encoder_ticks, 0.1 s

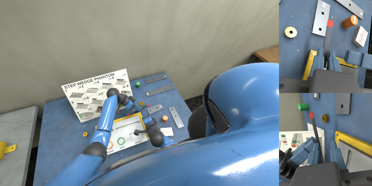R joints -22 -42 128 -42 -42 132, 352 -214 101, 82 -15 -55, -57 -10 -81, 22. L joints -35 26 69 42 -92 -50, 420 -208 100, -35 -57 -74, -92 8 38, 12. Torso joints 768. Base. Head -29 56. Camera 92 -37 832, 49 -27 -83, -48 -88 0
1794,1568,3499,1565,1568,3547,22,1648,2346,2835,2527,1005,1480,12,768,0,0,2048,1722,2682

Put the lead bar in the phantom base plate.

1978,1592,3537,1787,1518,3246,22,1649,2313,2888,2502,995,1469,0,768,0,0,2048,1722,2682
